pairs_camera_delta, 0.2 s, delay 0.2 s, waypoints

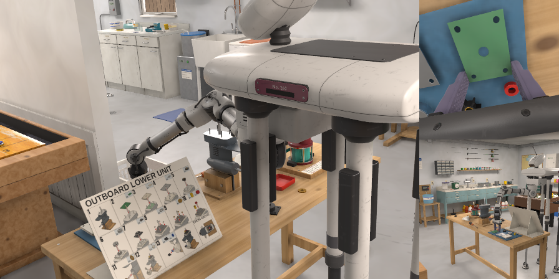R -251 265 1810, 7 94 33, 72 -28 64, 63. Base. Camera 858, -7 -94 -33

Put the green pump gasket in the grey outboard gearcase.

position x=+25 y=-65 z=-12 grip=-3 | base forward=+0 left=+0 turn_left=+0.0
